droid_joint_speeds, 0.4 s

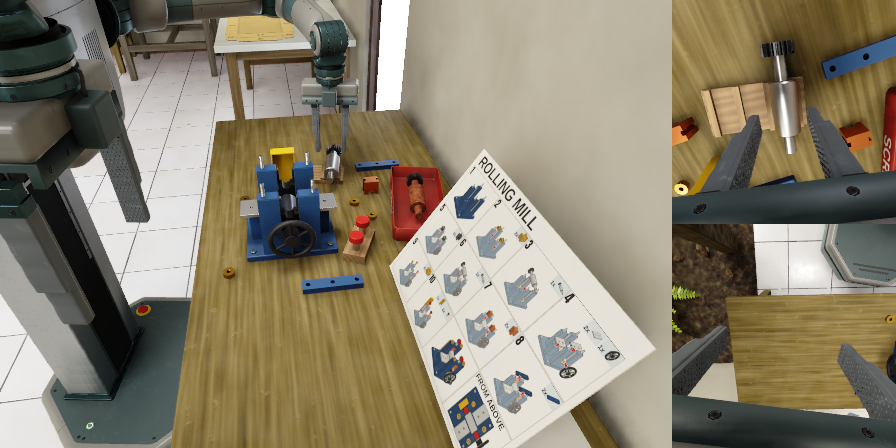R joints 12 110 7 124 -63 94 -146, 369 -477 1139, 0 0 -100, 0 100 0, 128. L joints 86 43 -93 111 84 -86 -23, 562 207 891, 0 0 -100, 100 -3 0, 53. Torso joints 691. Base. Camera 593 -789 1424, -1 79 -62, 100 2 0

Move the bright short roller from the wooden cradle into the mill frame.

[0.00, 0.00, 0.00, 0.00, 0.00, 0.00, 0.00, 0.00, -0.03, -0.01, -0.02, -0.03, -0.03, 0.03, -0.04, 0.58, 0.000, 0.000, 0.000, 0.000]
